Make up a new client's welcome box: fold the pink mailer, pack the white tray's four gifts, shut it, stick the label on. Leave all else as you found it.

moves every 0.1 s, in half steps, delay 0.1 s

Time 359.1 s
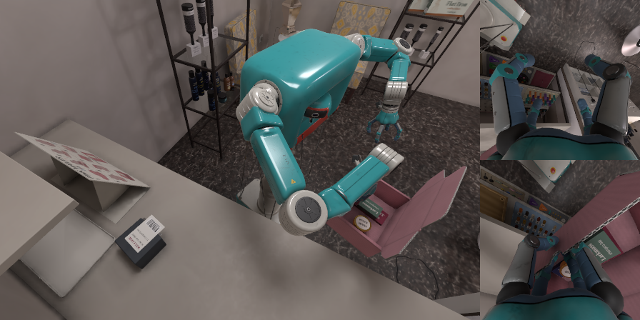C552 R599668342498600502571503430004t500489621i504500623m500507623r496500623e538620302 L665678428518597483569500572096t500554623i555500623m500445623r445500623e682620504

B500478415
B501476412
L499498496 B502474412
B502472413
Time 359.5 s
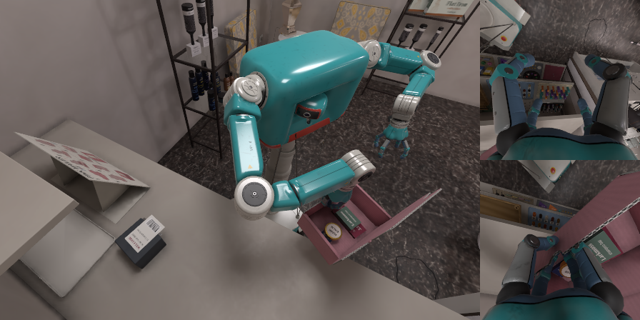C552 R575668335499600502549503413004t500489621i504500623m500507623r496500623e510620312 L662678400513597479586500551096t500554623i555500623m500445623r445500623e697620473

R498496501 B502470417
B502466424
R500496500 B502464426
B502461427
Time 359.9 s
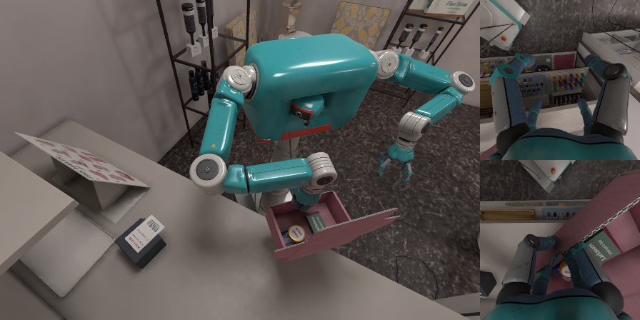C552 R551668333499600503524503403004t500489621i504500623m500507623r496500623e482620329 L653678372507597476597500525096t500554623i555500623m500445623r445500623e706620434

B501459429
B500457433
B500454439
L500498503 B500452436
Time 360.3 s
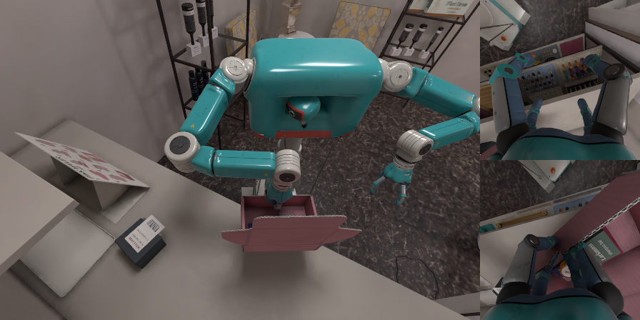C552 R531668336500600503500503400004t500489621i504500623m500507623r496500623e462620349 L639678350501597475600500502096t500554623i555500623m500445623r445500623e705620396

B500449442
B499447449
B499445455
B499442462
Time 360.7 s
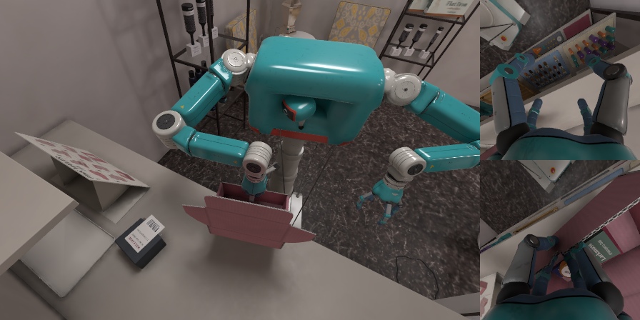C552 R514668342501600503480503402004t500489621i504500623m500507623r496500623e448620372 L623678334496597475598500481096t500554623i555500623m500445623r445500623e696620362

B498440465
B498439469
B497437474
B497435479
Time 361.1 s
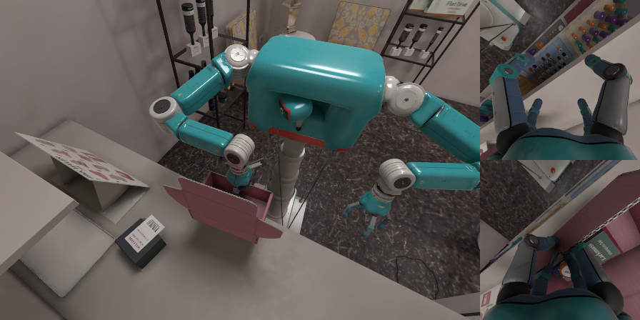C552 R501668350501600503463503407004t500489621i504500623m500507623r496500623e442620389 L606678322491597477593500464096t500554623i555500623m500445623r445500623e684620338

L501498502 B496434479
B496433482
B496431493
B496430492
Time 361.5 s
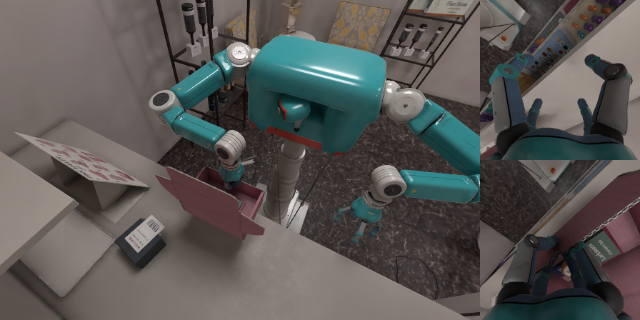C552 R496669353502600503456503410004t500489621i504500623m500507623r496500623e439620398 L598679317490597478590500457096t500554623i555500623m500445623r445500623e676620326

B495430489
B496430492
hold
L500496500
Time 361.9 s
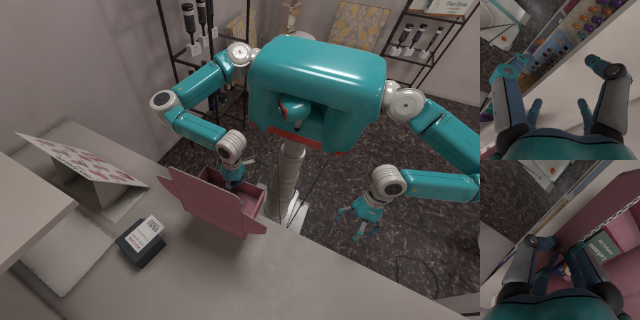C552 R496668355501600503455503411004t500489621i504500623m500507623r496500623e440620398 L598678318489597477590500456096t500554623i555500623m500445623r445500623e677620327

hold
hold
L505496505
R502494502
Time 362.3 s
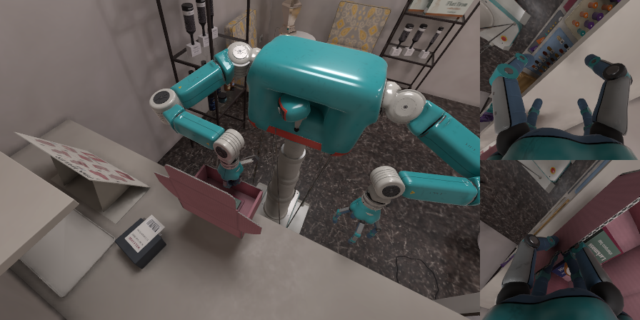C552 R495668354501600503455503411004t500488621i504500623m500507623r496500623e439620401 L598678317489597478590500456096t500554623i555500623m500445623r445500623e675620324

hold
hold
hold
B500500500
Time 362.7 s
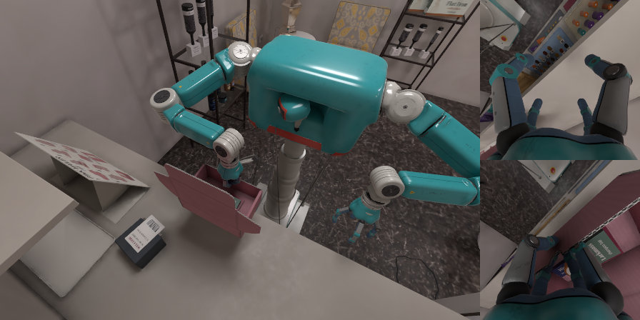C552 R494668355501600503453503412004t500489621i504500623m500507623r496500623e439620402 L596678317489597478589500455096t500554623i555500623m500445623r445500623e675620324

E511504
R500496500 L502498502 E536511
E570521
E602531
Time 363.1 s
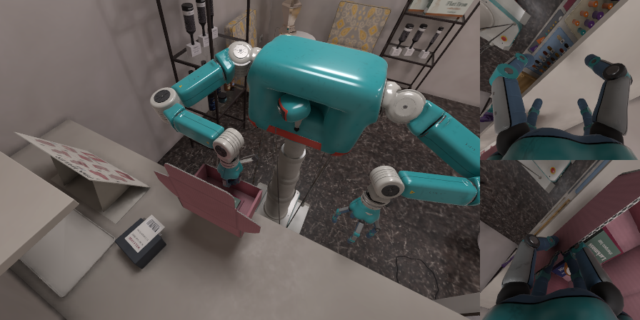C552 R495668355501600503453503412004t500488621i504500623m500507623r496500623e439620402 L597678317489597478589500455096t500554623i555500623m500445623r445500623e674620324

E624538
E633541
Ri467500467m500467469r533500468 E626539
E605532
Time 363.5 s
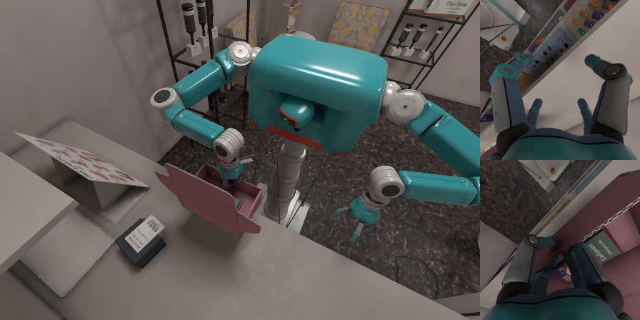C552 R495668355501600503453503412004t500489621i504500623m500507623r496500623e439620402 L597678317489597478589500455096t500554623i555500623m500445623r445500623e674620324

Ri468500467r532500468 E571522
Rm500468469
Ri469500467r531500468
Rm500469469r530500468
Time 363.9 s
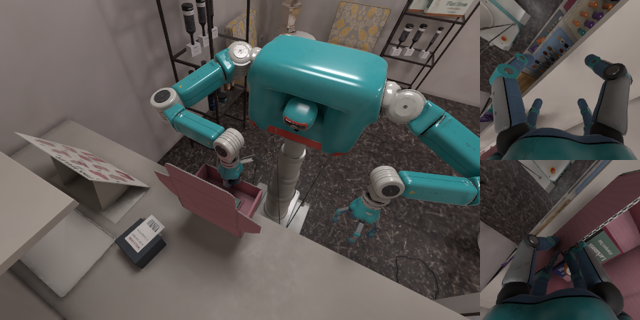C552 R495668355501600503454503412004t500489621i504500623m500506622r496500622e439620402 L597678317489597478589500455096t500554623i555500623m500445623r445500623e675620324

Ri470500469m500470470r529500469
Ri471500469r528500469
Ri472500469m500471471r528500470
Ri473500470r527500471 Lt500499500i498500500m500501500r501500500
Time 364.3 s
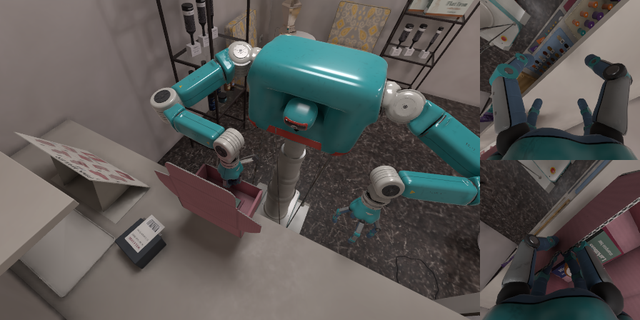C552 R495668355501600503454503411004t500489621i504500621m500507621r496500620e439620402 L597678317489597478589500455096t500554623i555500623m500445623r445500623e675620324

R507500496i471500471m500471472r528500472 Lt500495500i494500500m500505500r506500500
R515510485i471500472m500470473r529500473
R526520473i470500473m500469474 Li494500500m500505500r506500500
R536530461i469500473r530500473 Lt500498500i495500500m500505500r504500500
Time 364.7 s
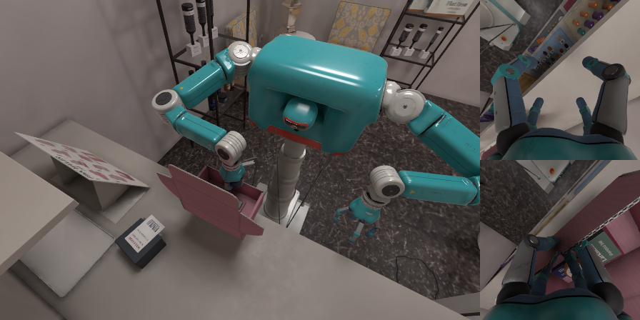C552 R497670353502600503454503412004t500489621i504500620m500507620r496500620e441621400 L597678317489597478589500455088t500550623i550500623m500449623r450500623e675620324

R545538452m500468473r531500473
R548542445i468500471 Lt500498500
R548542445m500467472r532500472 Lt500497500
R549542447i467500470r532500471 Lt500499500i495500500m500505500r506500500
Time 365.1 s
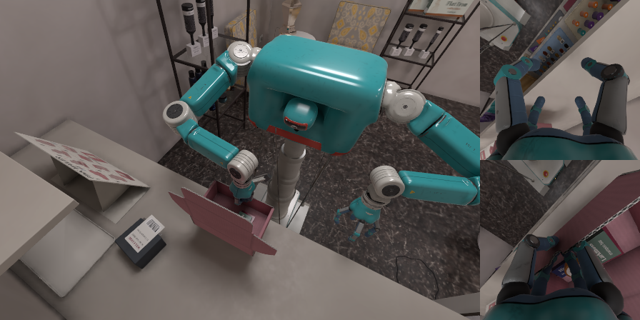C552 R506679342501600503454503411004t500489621i504500621m500507621r496500621e451625391 L597678317489597478589500455082t500548623i546500623m500453623r453500623e675620324

R547542448 Lt500493500i488500499m500513499r513500499
R546542451r533500470 Lt500499500i501500500m500499500r499500500
R536540461 Lm500496500
R520538478
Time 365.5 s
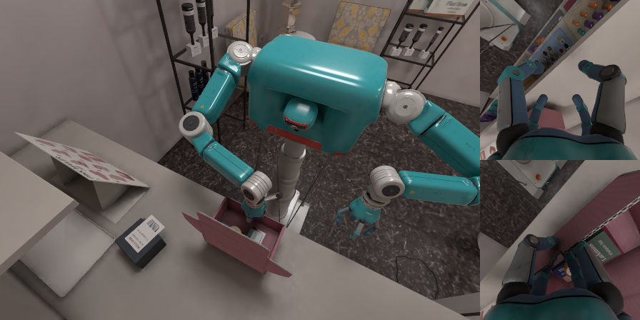C552 R516690331501600503454504411004t500489621i504500622m500507622r496500622e465630383 L597678317489597478589500455073t500545623i542500623m500458623r458500623e675620324

R508532494 Lr497500500
R503526501i466500469m500466471r534500470 L499496503
R501518502500500500500t500518488i471500475m500470476r529500476 L489490497500492504500
Rt500506495i490500490m500488490r510500490 L474480489501480511500
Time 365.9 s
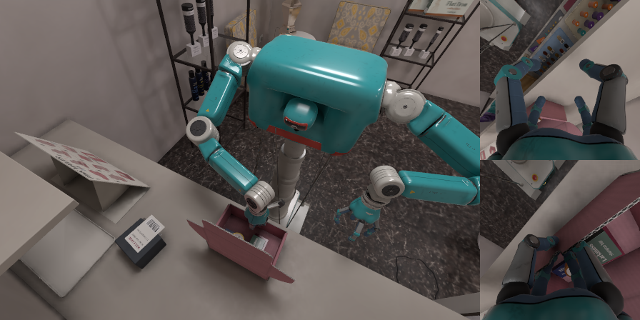C552 R518697329502600503454503411004t500489621i504500622m500507622r496500622e470633382 L596678317489597478590500455078t500546623i546500623m500454623r454500623e675620324

R500484500t500492501i512500500m500510500r488500500 L457470479500464518500
R500462500t500489502i519500501m500516501r481500501 L442460472501452524500
R500438500t500489502i521500502r479500502e485468492 L432454470502446529500
R499428503t500495501i511500502m500507501r489500502e484462491 L430452469502444530500
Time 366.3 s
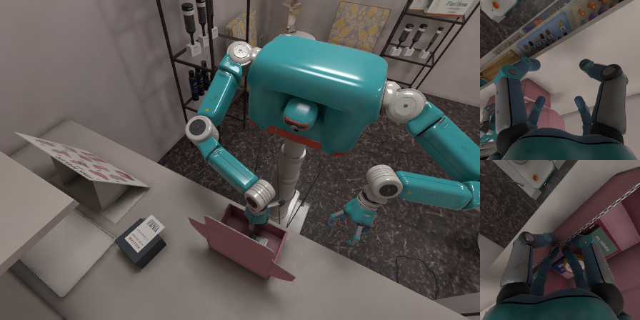C552 R518692329502600503454504411023t500480623i515500622m500517622r485500622e470632382 L586672312482595474598514483078t500546623i546500623m500454623r454500623e669623321

R487438509495500498500t500494500i509500501m500508500r491500501 L430452469502442530500
R467458520486500499500t500488500i513500500m500515500r487500500 L429452468502442530500
R443468533478498496500t500485500i516500500m500518500r484500500 L429450468502442530500
R423462543469498494500 L427450469502442530500
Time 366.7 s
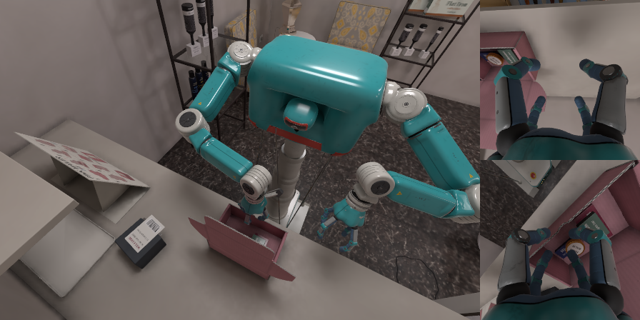C552 R515682330502600498454499411041t500472623i527500623m500526623r473500623e462627383 L572663305475591467593533519079t500546623i546500623m500454623r454500623e656630315

R412458547463494495500t500494500 L428452470502442530500
R410454543460486494500 L430452469502444530500
R410448527461470495500 L431452473500444534500
R415444506462450502500r499500500 L433452476500448538500
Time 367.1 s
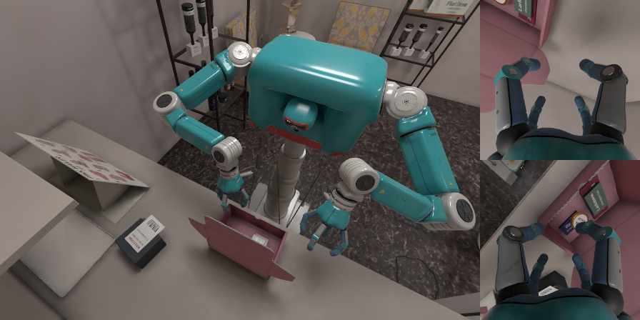C552 R494672339509595469460475412065t500461623i539500623m500539623r461500623e440625403 L555652297471585456563552558079t500546623i546500623m500454623r454500623e638634311

R424442488463436508500e450454581 L438450481498452544500
R432444475465430512500e466454559 L442450485494456548500
R440448468467430511500 L446452492492460549500
R442450467470430511500 L448454496490464550500
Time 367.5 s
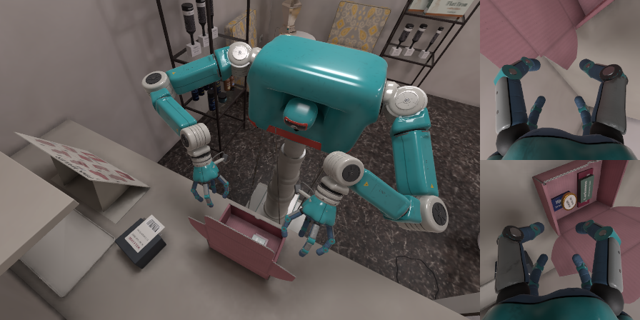C552 R480662336520586453498453412066t500460623i539500623m500540623r461500623e428616421 L542643293464575444525565571079t500546623i546500623m500454623r454500623e624637312

R442448467470430511500 L451454497487468552500
R445448468470430511500 L454456499487470552500
R447456460471434513500 L451454501485470553500
R453474446474444511500 L443454499484472551500
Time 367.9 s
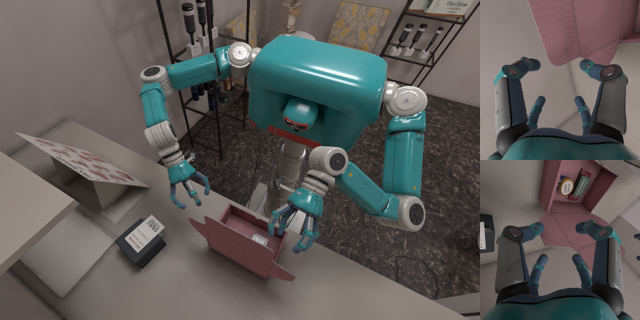C552 R466650327541576450547436440066t500460623i539500623m500540623r461500623e426612425 L530632292455551427475572565079t500546623i546500623m500454623r454500623e614642315

R466492439481458508500 L436456495481478546500e444504518
R484510440 L435464492480488531500e452492512
R495516457496494502500 L436472491479494520500e455488510
R501508481 L440478493481498512500e461488507
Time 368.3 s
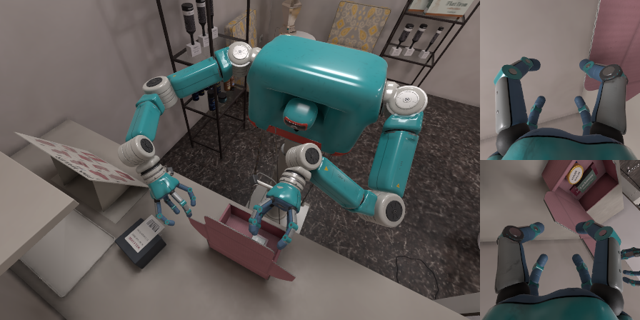C552 R460649315550573453562432460066t500460623i539500623m500540623r461500623e431616414 L516623289455527415447568550079t500546623i546500623m500454623r454500623e603643319

L452490496486500507500
L477508499
L496518500
L503512501
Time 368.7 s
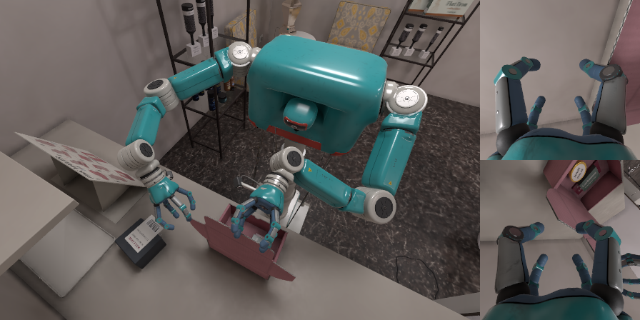C552 R460650313550573453562432460066t500460623i539500623m500540623r461500623e433616411 L507623288454518413443570544079t500546623i546500623m500454623r454500623e596642321

hold
R499498503 L501496502498500501500
hold
hold
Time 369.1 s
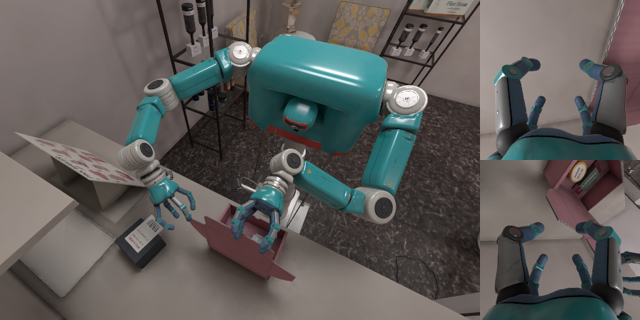C552 R460650313550573453562432460066t500460623i539500623m500540623r461500623e433616411 L507624288454517413443570544079t500546623i546500623m500454623r454500623e597643321

L503504501
L502508499
L500506500
L500504500
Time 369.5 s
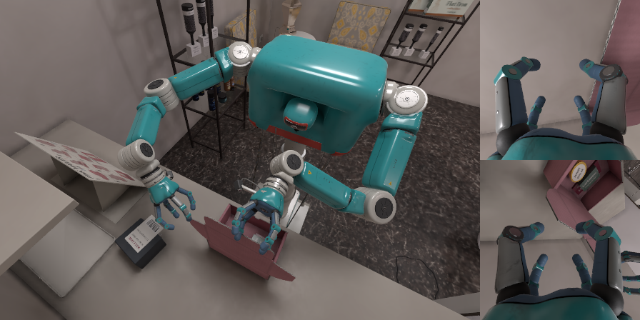C552 R460650314550573453562432460066t500460623i539500623m500540623r461500623e433616411 L508625288454517413443570543079t500546623i546500623m500454623r456500623e598643321

hold
Lr496500500
L500502504r495500500
L505504513499500503500r494500500
L512504523497500504500
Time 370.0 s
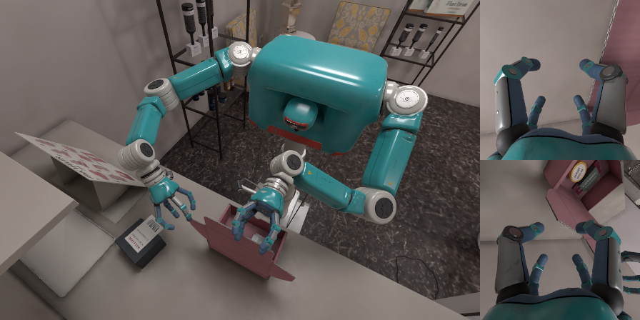C552 R460650314550573453562432460066t500460623i539500623m500540623r461500623e433616411 L508625288454517413443570543079t500546623i546500623m500454623r457500623e598643321

L515506528497500504500r493500500
L516508530496500505500e514514504
L515512528496500505500r492500500
L514516527497500504500r492500500
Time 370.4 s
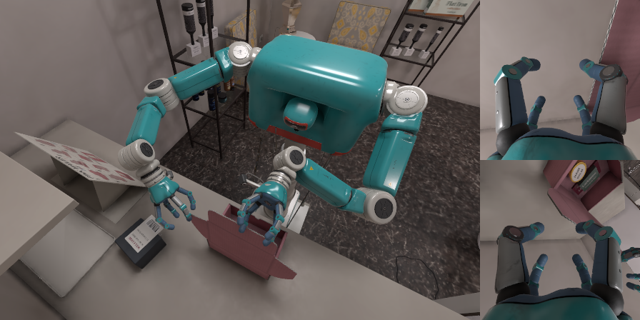C552 R460650314550573453562432460066t500460623i539500623m500540623r461500623e433616411 L511625294454512412442571540079t500546623i546500623m500454623r456500623e599646322

L514522527499500503500r491500500
L512528527r489500499
L513536529
L514546531r486500499e517528516
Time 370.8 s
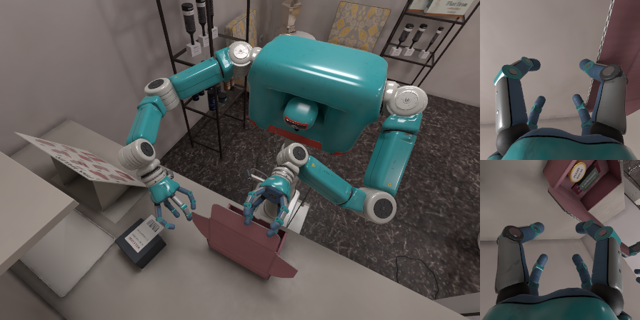C552 R461650314549573453562432461066t500460623i539500623m500540623r461500623e433616411 L514627300454509412442572538079t500546623i546500623m500454623r460500623e602649324

L512556532r483500499e521530518
L514552527r484500499e520530521
L515548524504500503500e520528521
L513548520506500499500e518526517
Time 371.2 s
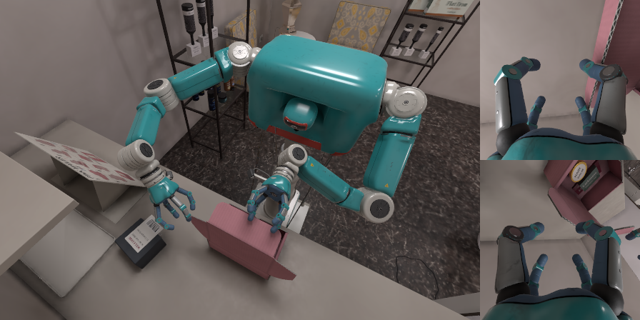C552 R460650313550573453562432460066t500460623i539500623m500540623r461500623e433616411 L517637306453511412442571540079t500546623i546500623m500454623r450500623e605654327

L510550515510500497500e514522518
L505552509515500494500r496500500e510518515
L501550502522500491500r498500500e504512512
L500540496525500487500t500496500i496500500m500504500r501500500
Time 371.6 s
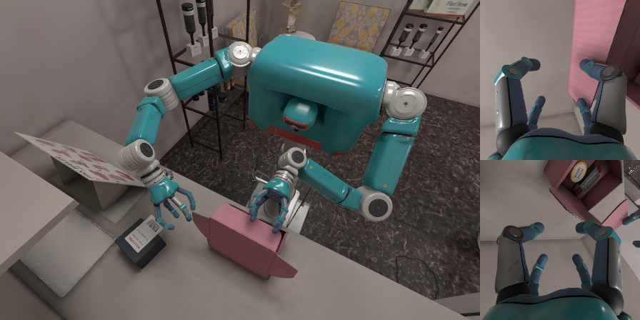C552 R460650314550573453562432460066t500460623i539500623m500540623r461500623e433616411 L519648309454520413444569546079t500546623i546500623m500454623r447500623e607659330

L507504492516500492500t500495500i495500500m500505500r512500500
L519466490t500495500i495500500m500505500
L533436489t500497500i496500500m500504500r505500500
L544428486502504499500t500497500i495500500m500505500r503500500e518474470
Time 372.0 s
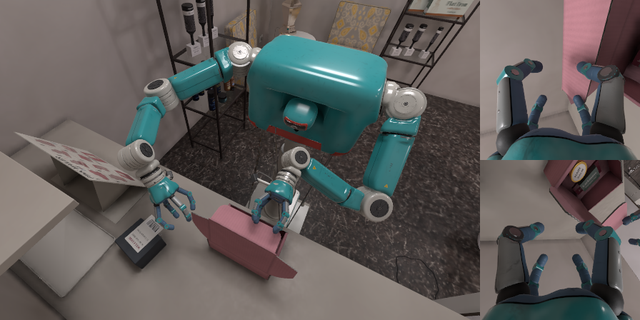C552 R460650313550573453562432460066t500460623i539500623m500540623r461500623e433616411 L521646307455530416448568552069t500541623i542500623m500458623r459500623e607658330

L561454479506518490500t500490499i486500498m500514498r512500499e564476462
L582488470509534482500t500499500i500500501m500500501r501500500e618478463
L595518466513544477500t500503501i503500501m500497501r498500501e661472471
L597534465513552473500t500505501i506500501m500494501r495500501
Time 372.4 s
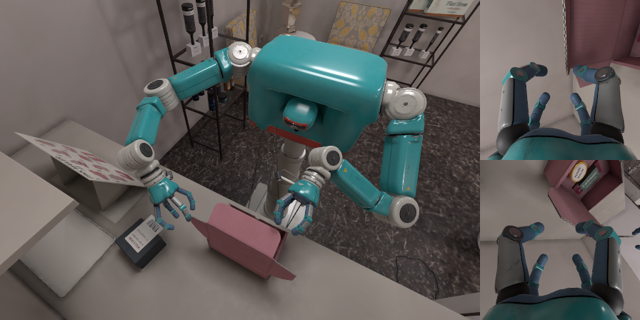C552 R460650313550573453562432460066t500460623i539500623m500540623r461500623e433616411 L535640302445539426464568563058t500536623i535500623m500465623r464500622e621654323

L584538467507558471500t500502500
L571534467501562472500
L544520468490566473500
L519504467481570476500
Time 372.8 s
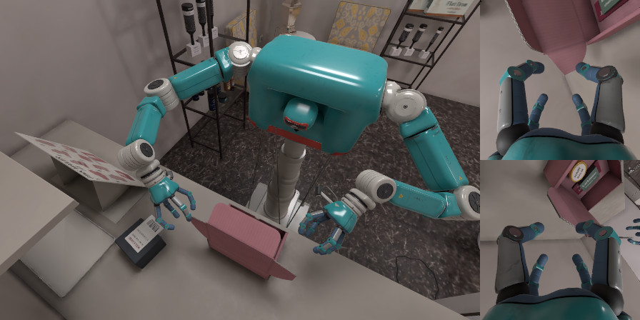C552 R460650314550573453562432460066t500460623i539500623m500540623r461500623e433616411 L552648295429555456509569572065t500539623i539500623m500461624r461500623e657639321

L499496469474568480500
L492492472473564483500e500420475
L489490474471562484500
L486488473469562485500
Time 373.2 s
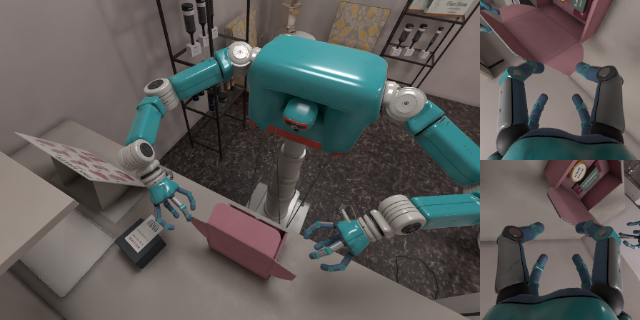C552 R460650313550573453562432460066t500460623i539500623m500540623r461500623e433616411 L552648288422560482548576544066t500539623i539500623m500461624r461500623e664619316

L482490474467566484500
L479492473467570484500
L471496466467568484500
L460502458468562487500
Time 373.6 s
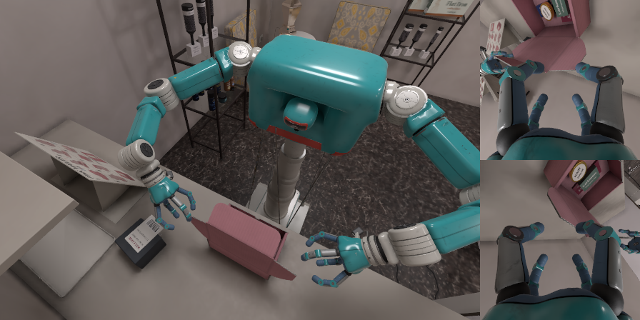C552 R460650313550573453562432460066t500460623i539500623m500540623r461500623e433616411 L548647282426568504567574497066t500539623i539500623m500461624r461500623e655615311

L453512459477544490500
L456520464488520495500
L469516476
L487508489
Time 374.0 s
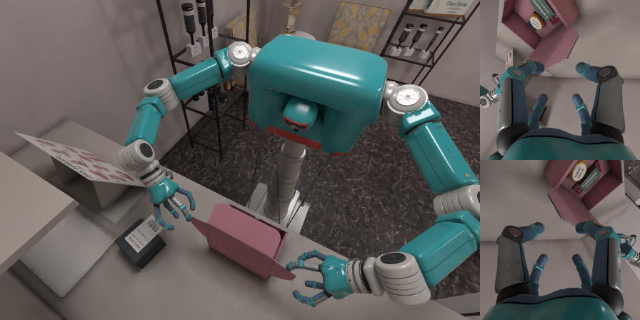C552 R460650313550573453562432460066t500460623i539500623m500540623r461500623e433616411 L539650274433573514567568470066t500539623i539500623m500461624r461500623e637617306

hold
hold
hold
hold
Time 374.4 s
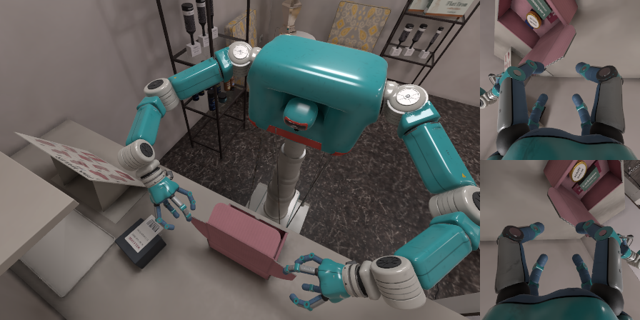C552 R460650313550573453562432460066t500460623i539500623m500540623r461500623e433616411 L538651273433573513567568470066t500539623i539500623m500461624r461500623e634618306

hold
L503494501
hold
L501496502
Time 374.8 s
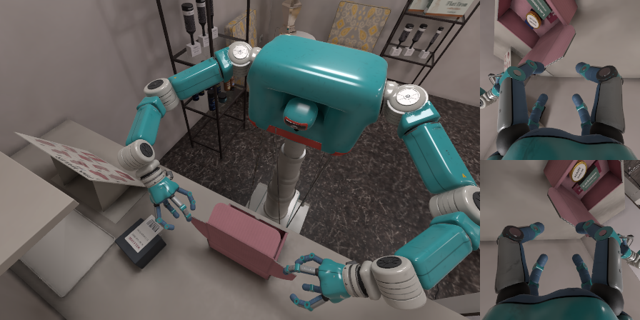C552 R460650313550573453562432460066t500460623i539500623m500540623r461500623e433616411 L538651273433573513567568470066t500539623i539500623m500461624r461500623e634618306

hold
hold
R511510499500508500500 L494512506502496499500
R519524497500516500500t500504500i496500500m500496500r504500500 L486526507504490498500t500496500i496500500m500505500r504500500
